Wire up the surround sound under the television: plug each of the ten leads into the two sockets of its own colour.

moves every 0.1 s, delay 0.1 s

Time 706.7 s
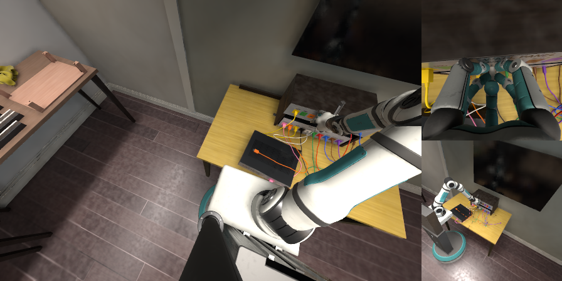C565 R653669360529577557525552418020t500480645i521494646m508511644r512483593l491498642e590541281

R501499500t500496502i500498501
Rt500495502m491487490
Ri500499500
R500499501i500501500m490488491l511506492
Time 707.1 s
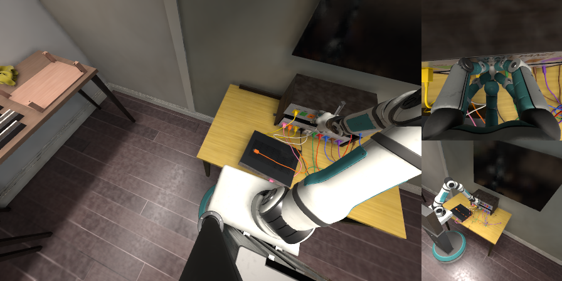C565 R653669360529577557526552418021t500479646i521492647m508510644r512483593l492497642e590540281

hold
hold
Rt500499500m501502498l495499500
Rt500501500m505506500l492498500
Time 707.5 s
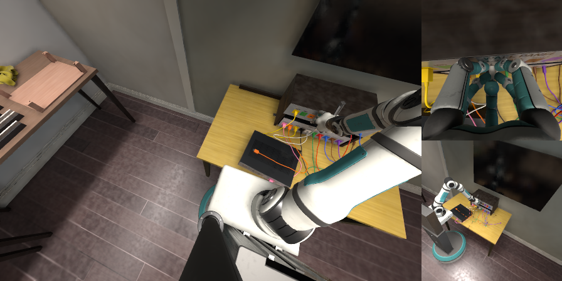C565 R653669360529576557526552418021t500478646i521493647m509510644r512483593l491496642e590540281

Rm505506500l492497500
Ri500499500m505506500l493497500
Rt500498501m502503500l494498501
Rt500497501i501497500m499500500l497499501
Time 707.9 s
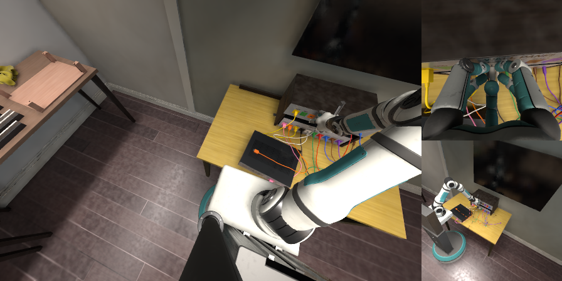C565 R653669360529576558526552418025t500480646i521494647m514516643r512483593l483494642e590541281

Rt500496501i501496500l499500501
hold
hold
R498501492505495498500
R496502485510492496500
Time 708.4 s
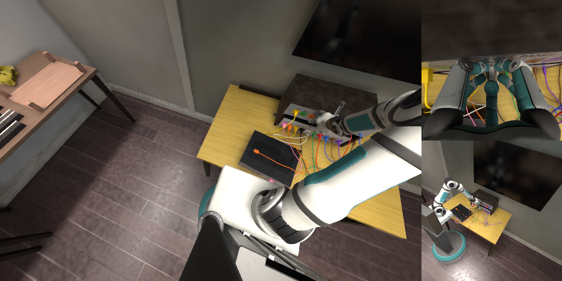C565 R653670359528574561529554421026t500478646i521491646m512515644r512483593l482493643e591541280

R498501487508494497500t500500501i500502500m499499501l502501501
R499499494m498499502l503501502
Rt500501500m498498502l504502501
Rl502501502
